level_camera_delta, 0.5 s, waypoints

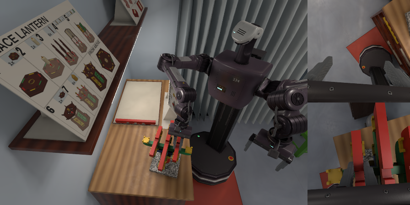R 101 771 464, -12 91 -40, -96 0 28, 19. L 412 628 324, -1 100 -1, -70 0 71, 110. Base. Camera 1806, -2 69 72, 100 3 0

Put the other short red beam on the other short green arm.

R500504500499499501481 L501500500501500499500 B500500500
